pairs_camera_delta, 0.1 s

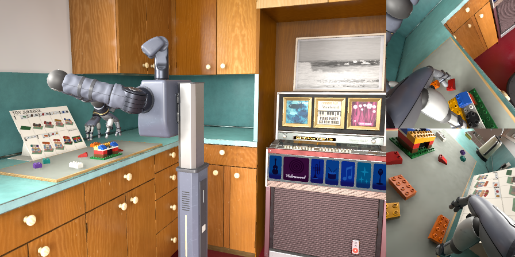R -622 57 2181, 1 99 13, -32 13 -94, 85, tips 15 -3 124, 24 97 126, 6 97 125, -10 40 66, -22 39 60. L -441 35 1906, -1 99 13, -41 12 -90, 88, tips 15 8 124, 21 -103 125, 5 -87 125, -10 -41 66, -21 -39 59. Base. Camera 413, -1 -99 -13

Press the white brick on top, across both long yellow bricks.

R: position x=+0 y=+0 z=+0 rotation rx=+0.0 ry=+0.1 rz=+0.0 grip=-1 thumb thumb_x=+0 thumb_y=+0 thumb_z=+0 index index_x=+0 index_y=+0 index_z=-1 middle middle_x=+0 middle_y=-1 middle_z=+0 ring ring_x=+0 ring_y=+0 ring_z=-1 little little_x=+0 little_y=+0 little_z=+0 | L: grip=+8 thumb thumb_x=+0 thumb_y=+3 thumb_z=-1 index index_x=+2 index_y=-2 index_z=+0 middle middle_x=+1 middle_y=-20 middle_z=+0 ring ring_x=+0 ring_y=+0 ring_z=+0 little little_x=+0 little_y=+0 little_z=+0 | base forward=+0 left=+0 turn_left=+0.0
